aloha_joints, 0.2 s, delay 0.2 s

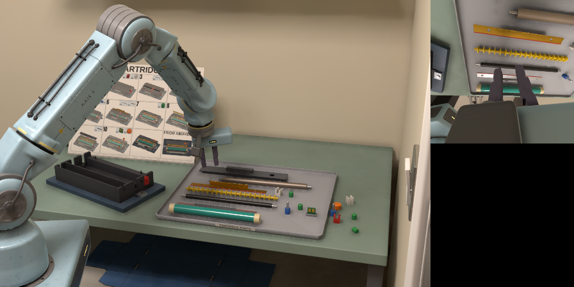R joints -32 43 18 96 -30 41 -42, 469 406 881, 10 12 -99, 99 3 10, 21. Torso joints 491. Base. Camera 447 -1078 1529, 3 93 -37, 100 -4 -2
[-0.562, 0.745, 0.322, 1.670, -0.531, 0.720, -0.740, 0.29, 0.491, 0.000, 0.000, 0.000]

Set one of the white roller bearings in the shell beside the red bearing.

[-0.421, 0.958, 0.429, 1.253, -0.712, 1.115, -1.474, 0.29, 0.491, 0.000, 0.000, 0.000]
